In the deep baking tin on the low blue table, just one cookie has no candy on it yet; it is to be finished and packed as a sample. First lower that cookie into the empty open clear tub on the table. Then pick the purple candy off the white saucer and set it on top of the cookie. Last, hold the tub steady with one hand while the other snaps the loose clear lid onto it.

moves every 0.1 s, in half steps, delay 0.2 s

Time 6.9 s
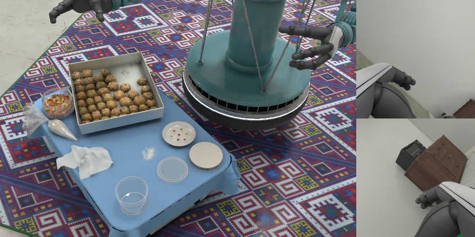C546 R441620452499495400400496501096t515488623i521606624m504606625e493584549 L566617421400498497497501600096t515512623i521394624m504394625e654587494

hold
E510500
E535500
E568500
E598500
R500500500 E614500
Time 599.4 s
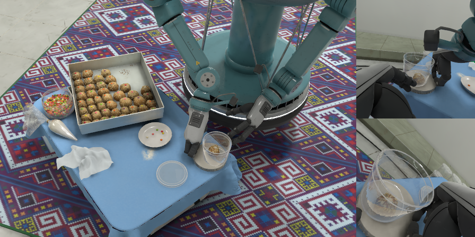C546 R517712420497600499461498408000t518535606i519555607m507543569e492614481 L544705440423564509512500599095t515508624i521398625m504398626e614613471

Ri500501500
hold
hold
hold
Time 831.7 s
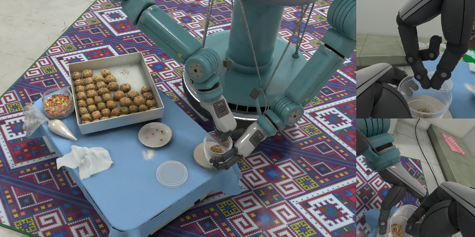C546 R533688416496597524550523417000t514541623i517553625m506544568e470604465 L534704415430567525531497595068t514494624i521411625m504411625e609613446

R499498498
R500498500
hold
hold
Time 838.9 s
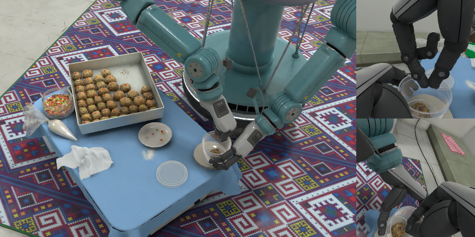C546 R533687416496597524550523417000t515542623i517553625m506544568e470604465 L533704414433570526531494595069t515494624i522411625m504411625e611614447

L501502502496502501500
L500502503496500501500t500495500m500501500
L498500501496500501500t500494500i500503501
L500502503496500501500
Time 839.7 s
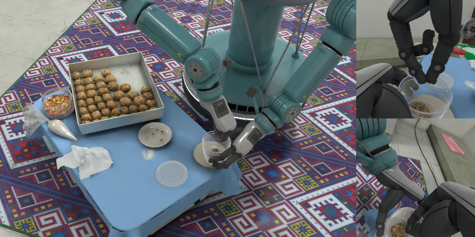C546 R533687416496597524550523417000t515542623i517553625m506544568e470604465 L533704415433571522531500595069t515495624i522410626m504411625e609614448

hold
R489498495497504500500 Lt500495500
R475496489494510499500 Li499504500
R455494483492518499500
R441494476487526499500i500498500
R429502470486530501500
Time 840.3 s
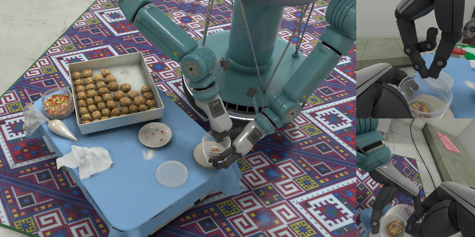C546 R528687414498598520544519413000t515542623i517553625m506544568e467604467 L533704415433571522531500595069t515495624i522410625m504411625e609614448

R429512470486532501500
R430526469484534502500
R435538468485534503500e517514523
R443542470487534502500i501497499e527516513
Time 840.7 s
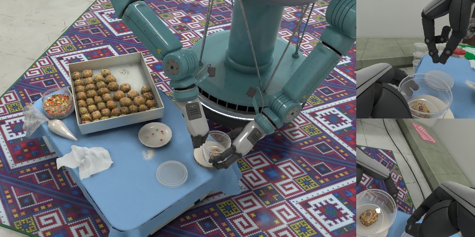C546 R513689407501599510523509403000t515542623i517553626m506544568e465605474 L533704415433571522531500595069t515495624i521411625m504411625e609614448

R448542473488530504500
R461534481491522504500
R473522487494516502500
R486510495
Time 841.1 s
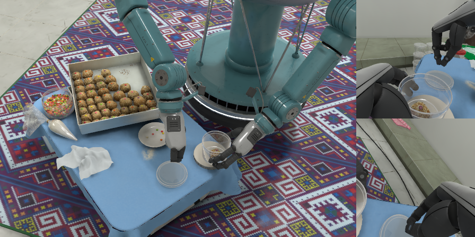C546 R502697401500600502502502400000t515542623i518553626m506544568e471608476 L533704415433571522531500595069t515495624i521411625m504411625e609614448

R497504500498502501500
hold
hold
Ri500498499
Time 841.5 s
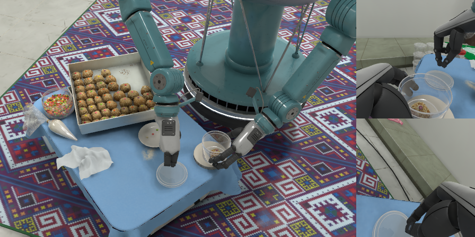C546 R501699400500600500498500400000t515542623i518553626m506544568e473608477 L533704415433571522531500595069t515495624i521410625m504411625e609614448

Rt500497501i499506501m500499504
Rt500482504i499523504m499501524
Rt499465504i500534503m498520547
Rt501453499i504545497m498555551
Rt501465497i505533495m499555535
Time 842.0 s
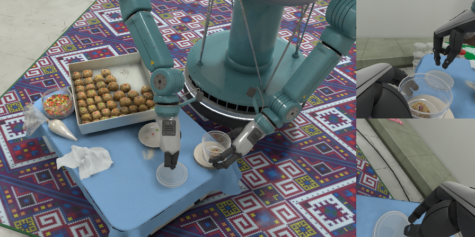C546 R501699400500600500498500400017t514527627i517573629m505544591e473608477 L533704415433571522531500595069t515495624i521411625m504411625e609614448

Rt501475495m500540512
Rt500488497m500517500
Rm500511499
Rt500499500
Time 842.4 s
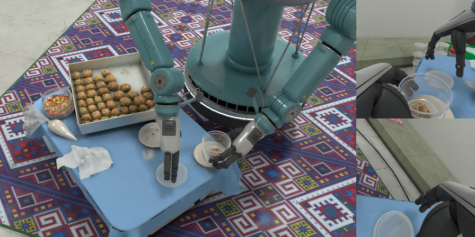C546 R501699400500600500498500400096t515489623i521605624m504599625e473608477 L533704415433571522531500595069t515495624i521411625m504411625e609614448

hold
R499504498i500499500m500501500
R500514497m500499500
R503524498
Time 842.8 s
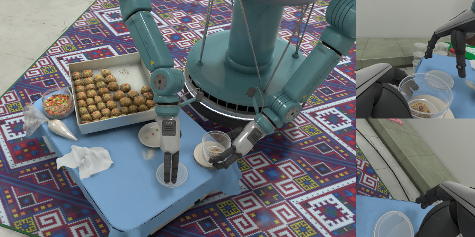C546 R500699400500600500498500400096t515488623i521606624m504606625e473608477 L533704415433571522531500595069t515495624i521411625m504411625e609614448

R503532498
R502532499
R502526499
R502520499
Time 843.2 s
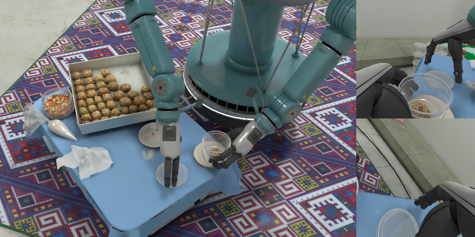C546 R501705400500600500498500400096t515488623i521601626m504605625e478610474 L533704415433571522531500595069t515495624i521411625m504411625e609614448

R500516500
R500516500
R500516500
R500512500
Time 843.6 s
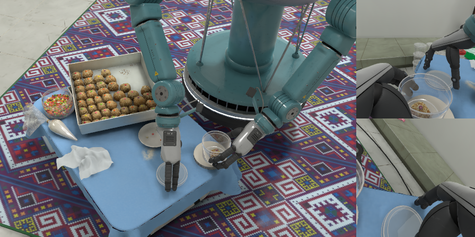C546 R501709400500600500498500400096t515488623i521601626m504605625e482610472 L533704415433571522531500595069t515495624i521410625m504411625e609614448

hold
hold
R503500500499500498500
hold
R500500500
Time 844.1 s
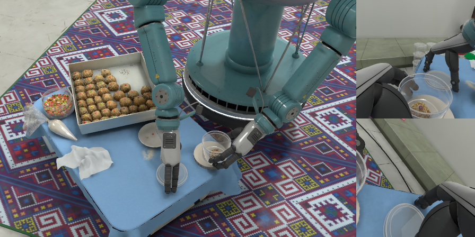C546 R501710400500600500498500400096t515488623i521601626m504605625e484610471 L533704415433571522531500595069t515495624i521410625m504411625e609614448

hold
Rt500509501i500499499m500494500
Rt500514501i500493499m500489500
Rt500514501i500492499m500487500
Rt500505500m500489500
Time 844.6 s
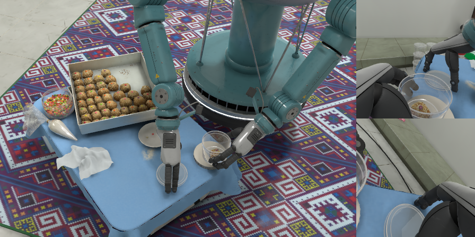C546 R501710400501600500498500400088t515496624i521598627m504600625e484610471 L533704415433571522531500595069t515495624i521410625m504411625e609614448

Ri500503500m500500501
Rt500507501i500501501m500500501
Rt500509501
Ri500497501m500497500
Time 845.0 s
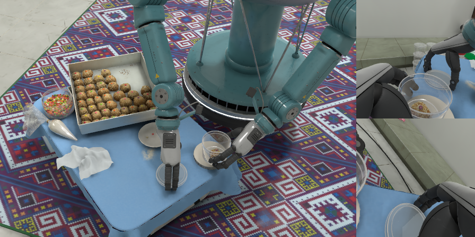C546 R501710400500600500498500400084t516498624i521598626m504597626e484610471 L533704415433571522531500595069t515495624i521410625m504411625e609614448

Rt500506501m500495500
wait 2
R500494500
R500486500
R500480500
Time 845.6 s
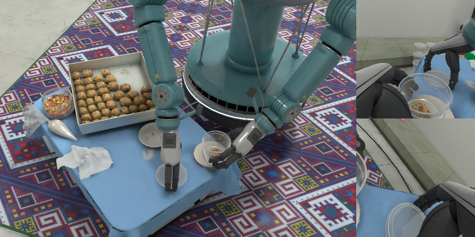C546 R501710400500600500498500400083t516499625i521597626m504597626e483610472 L533704415433571522531500595069t515495624i521410625m504411625e609614448

R498472501m500499500
R500454500t500502500m500500499
R503438500t499498499i500503499m500498500
R505444504500502500500t499499499i500497499m500496500e460492520
